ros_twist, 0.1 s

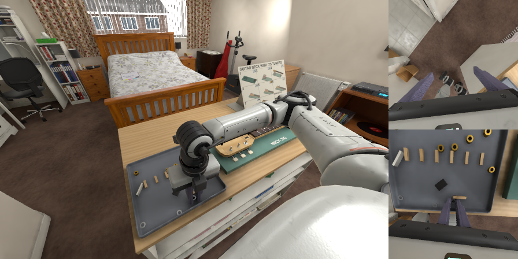R 318 -159 19, 0 0 -100, -17 -99 0, 15. L 439 322 201, 0 0 -100, 74 -68 0, 128. Base. Camera 142 -46 466, 66 -42 -62, -54 -84 0

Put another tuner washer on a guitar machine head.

right_twist: {linear: {x: 0.018, y: -0.062, z: 0.178}, angular: {x: 0.00, y: 0.00, z: 0.00}}
right_gripper: {position: 0.013}
left_twist: {linear: {x: 0.000, y: 0.000, z: 0.000}, angular: {x: 0.00, y: 0.00, z: 0.00}}
left_gripper: {position: 0.128}
cmd_vel: {linear: {x: 0.000, y: 0.000}, angular: {z: 0.00}}
